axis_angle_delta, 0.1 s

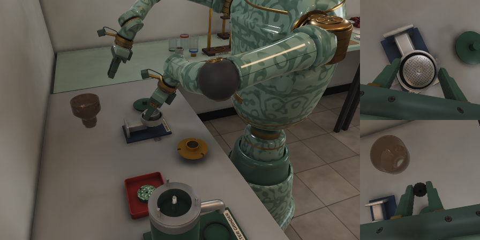R 594 -231 173, 47 1 -88, 1 -100 -1, 24. L 477 -53 84, 41 -29 -86, -57 -82 1, 74. Base. Camera 614 769 604, -24 -79 -56, -96 29 -1

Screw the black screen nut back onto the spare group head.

right gripper: 1.9
left position: 0.0 0.1 0.9
base: 0.0 0.0 0.0
